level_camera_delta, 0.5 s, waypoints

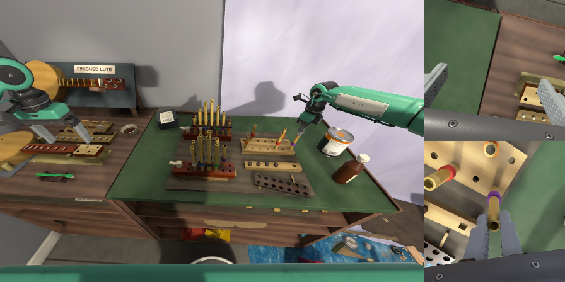R 436 459 533, 0 100 0, 79 0 61, 14. L -468 322 341, 0 100 0, -100 0 -1, 110. Base. Camera 1523, 0 70 72, 100 0 0

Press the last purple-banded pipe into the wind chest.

R496478497500500500486 L500500500500500500500 B500500500
